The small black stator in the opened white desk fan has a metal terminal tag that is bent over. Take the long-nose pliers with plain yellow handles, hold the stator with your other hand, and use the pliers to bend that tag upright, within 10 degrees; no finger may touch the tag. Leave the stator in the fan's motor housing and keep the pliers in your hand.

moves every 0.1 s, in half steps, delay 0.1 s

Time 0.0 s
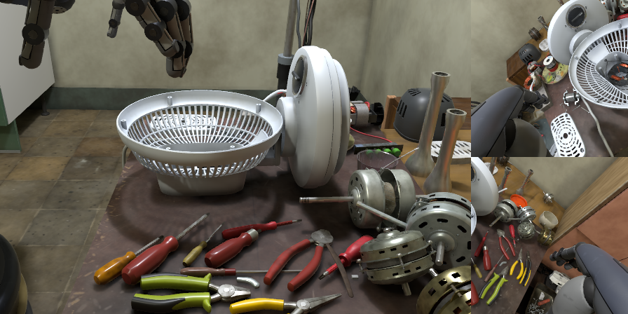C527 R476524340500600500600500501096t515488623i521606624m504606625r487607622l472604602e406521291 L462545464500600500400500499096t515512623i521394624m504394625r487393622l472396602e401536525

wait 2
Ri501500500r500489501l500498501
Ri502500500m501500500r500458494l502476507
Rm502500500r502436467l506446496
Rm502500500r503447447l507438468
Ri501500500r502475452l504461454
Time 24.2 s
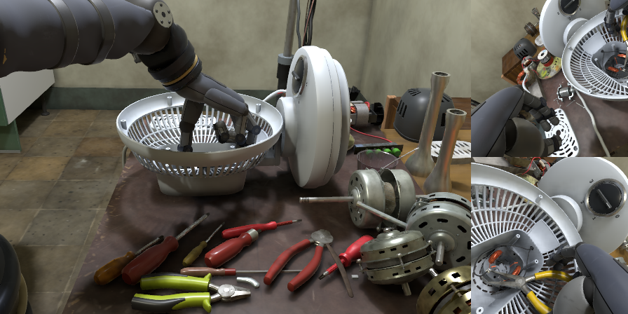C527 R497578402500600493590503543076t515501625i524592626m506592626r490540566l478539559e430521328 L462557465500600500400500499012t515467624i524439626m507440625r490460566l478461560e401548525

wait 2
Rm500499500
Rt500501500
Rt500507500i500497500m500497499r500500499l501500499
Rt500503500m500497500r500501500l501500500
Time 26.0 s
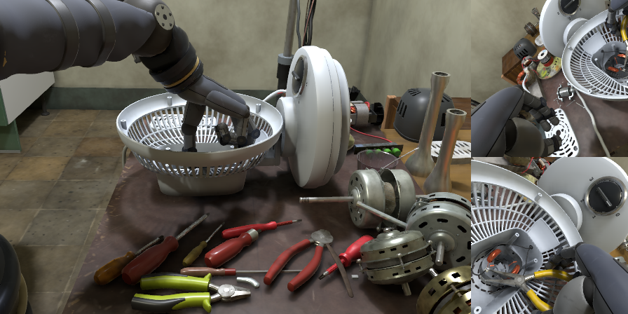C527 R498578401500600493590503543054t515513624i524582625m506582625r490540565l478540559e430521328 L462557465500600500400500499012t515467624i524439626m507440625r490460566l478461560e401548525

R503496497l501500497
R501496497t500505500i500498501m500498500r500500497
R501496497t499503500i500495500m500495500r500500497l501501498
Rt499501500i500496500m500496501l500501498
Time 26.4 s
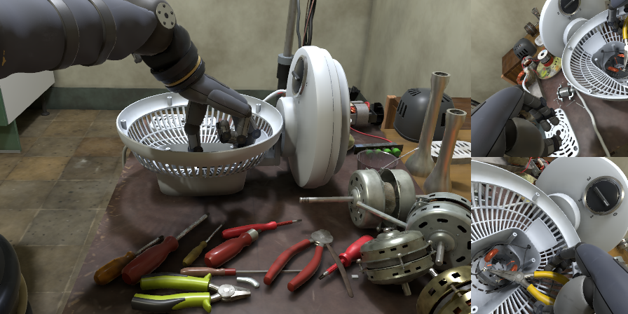C527 R498577400500600493590503543044t516520624i523578625m506579625r490540562l479540556e430521327 L462557465500600500400500499012t515467624i524439626m507440625r490460566l478461560e401548525

Rt499500500r500500497l500500498
Rt499500500i500498500r500501498l500500499
Rt499500500m500499500r500501500
Rt499500500i500499500l500500501
Rr500500501
Rt500501500i500501500m500501500r500499500l500499500
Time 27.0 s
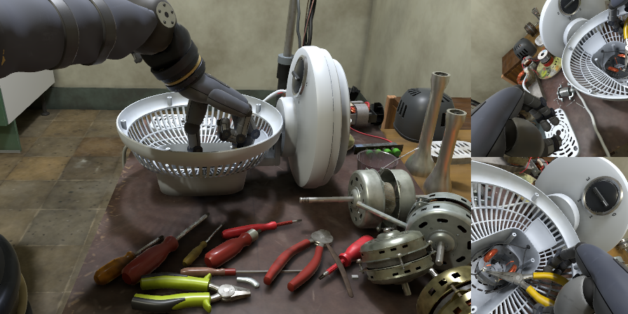C527 R499577400500600493590503543044t515517624i524577625m506576625r490541560l478540555e430521327 L462557465500600500400500499012t515467624i524439626m507440625r490460566l478461560e401548525

Rt500499500i500502500m500502500l500500499
Rt500497500i500503500m500503500
Rt500496500i500504500m500504500
Rt500493500i500507500m500507500r500500501l500500502
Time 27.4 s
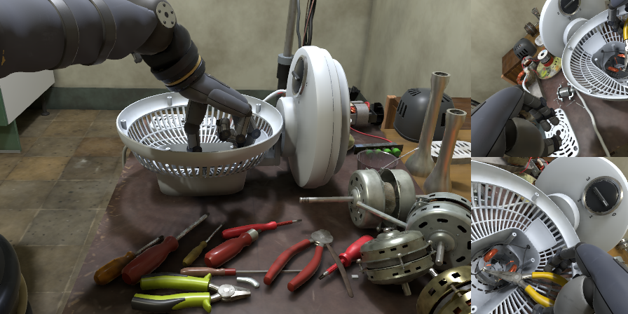C527 R499577400500600493590503543050t515515624i524580625m506579625r490540560l478540554e430521327 L462557465500600500400500499012t515467624i524439626m507440625r490460566l478461560e401548525

Rt500494500i500505500r500500503l500500503
Rt500495500
Rr500501503
Rr500501503l500500502
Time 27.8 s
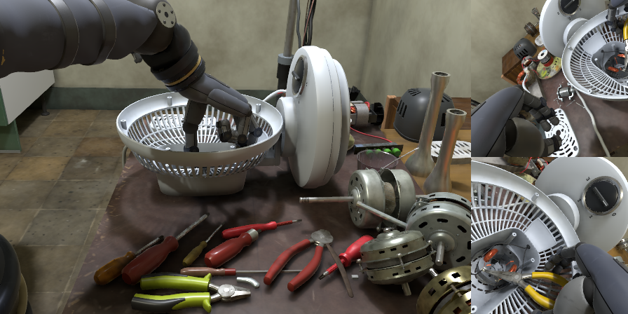C527 R498577400500600493590503543061t515509624i524585625m506585625r490540563l478540557e430521327 L462557464500600500400500499012t515467624i524439626m507440625r490460566l478461560e401548525

Rr500500502
Rr500500502
Rl501499502
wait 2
R499498503498500501500
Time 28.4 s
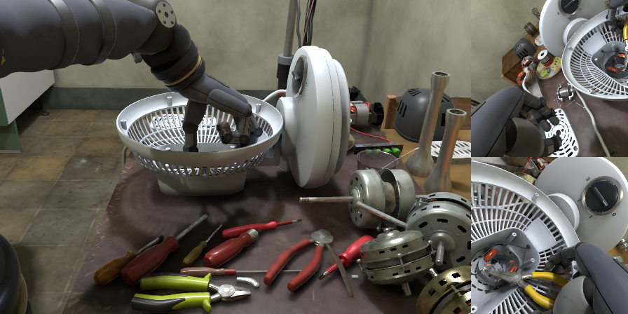C527 R499577400500600493590503543061t515509624i524585625m506585625r490540566l479539560e430521327 L462557465500600500400500499012t515467624i524439626m507440625r490460566l478461560e401548525

R498492505497500499500
R496486510495502498500
R494482511492504497500t500504500i500496500m500496500
R494484511490504496500t500512500i500488500m500488500
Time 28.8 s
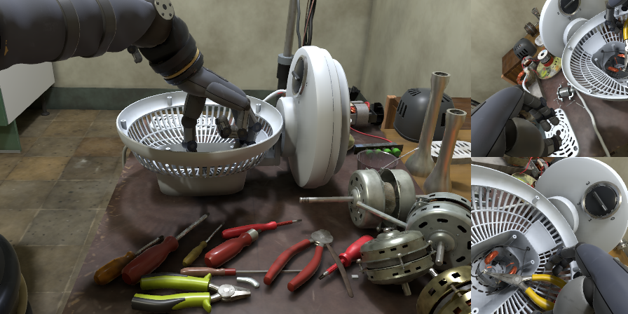C527 R498575402501599489591504542060t515509624i524584625m506585625r490540566l479539560e431518330 L462557465500600500400500499012t515467624i524439626m507440625r490460566l478461560e401548525

R493486509489504494500t500512500i500488500m500488500
R492492506483506492500t500511500i500488500m500488500
R491496504480508489500t500510500i500489500m500489500
R488500503478508490500t500509500i500495500m500494500
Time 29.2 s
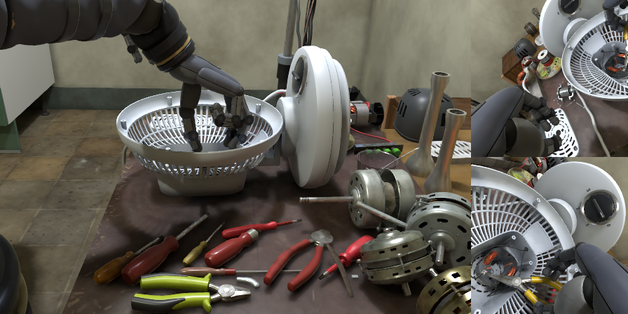C527 R496573403506597478593503537032t515523625i524569625m506570626r490540566l479539560e431515334 L462557465500600500400500499012t515467624i524439626m507440625r490460566l478461560e401548525

R490500502478508490500t500503500i500495500m500495500
R490502502477508488500t500504500
R488500503477510488500t500505498i500495499m500495498l500500499
R490502502481508491500t500502500i500499500m500499500l501500500
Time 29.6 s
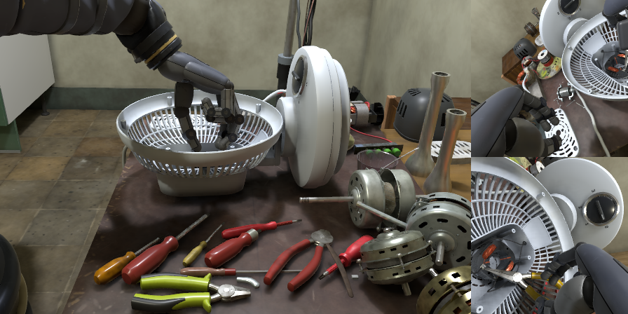C527 R494573403512592462595501531020t515529624i524564625m506564625r490540566l479539560e432512341 L462557465500600500400500499012t515467624i524439626m507440625r490460566l478461560e401548525

R492504501482508493500l501500500
R497506497484506494500l500500501
R498508496489504494500
R500510496494502496500
